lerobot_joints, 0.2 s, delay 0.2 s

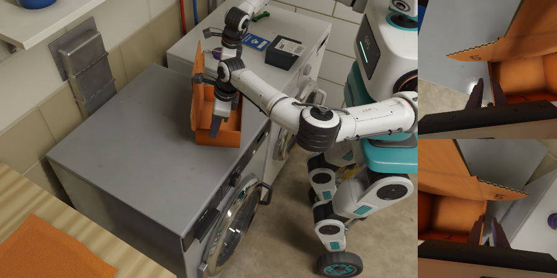R joints 99 24 -103 81 -89 76 -122, 567 -115 91, 19 1 -98, -3 -100 -2, 25. L joints 97 27 -100 81 -91 77 -127, 574 130 91, 19 -2 -98, -2 -100 2, 23. Torso joints 363. Base. Camera 513 921 962, 6 -65 -75, -100 -8 -1
{"right_j1.pos": 99.1, "right_j2.pos": 24.3, "right_j3.pos": -103.2, "right_j4.pos": 81.1, "right_j5.pos": -88.7, "right_j6.pos": 75.7, "right_j7.pos": -121.6, "right_grip.pos": 20, "left_j1.pos": 96.7, "left_j2.pos": 26.7, "left_j3.pos": -99.6, "left_j4.pos": 80.5, "left_j5.pos": -90.8, "left_j6.pos": 77.0, "left_j7.pos": -127.1, "left_grip.pos": 18, "t1.pos": 363.2, "forward.pos": 0.0, "left.pos": 0.0, "turn_left.pos": 0.0}

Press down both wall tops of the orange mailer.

{"right_j1.pos": 102.9, "right_j2.pos": 27.9, "right_j3.pos": -102.0, "right_j4.pos": 84.3, "right_j5.pos": -86.5, "right_j6.pos": 80.0, "right_j7.pos": -111.5, "right_grip.pos": 26, "left_j1.pos": 100.0, "left_j2.pos": 29.9, "left_j3.pos": -98.6, "left_j4.pos": 83.3, "left_j5.pos": -89.0, "left_j6.pos": 81.1, "left_j7.pos": -126.1, "left_grip.pos": 18, "t1.pos": 361.6, "forward.pos": 0.0, "left.pos": 0.0, "turn_left.pos": 0.0}
